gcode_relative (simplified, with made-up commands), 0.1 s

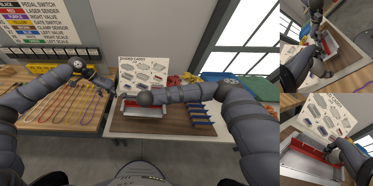R 500 -9 903, 10 0 -100, 99 -13 10, 0, tips 14 41 124, 23 52 126, 6 54 125, -10 43 56, -22 42 51. L 489 202 965, 0 0 -100, 4 100 0, 47, tips 15 -4 124, 15 -89 125, 7 -44 75, -10 -40 66, -21 -39 60. Base. Camera 130 3 1392, 68 2 -74, 3 -100 0

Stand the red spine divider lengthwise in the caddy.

T1 G91 G1 X-0.3 Y0.0 Z-7.8
T2 G91 G1 X0.0 Y0.0 Z0.0 A0.0 B0.0 C0.0 S47.4
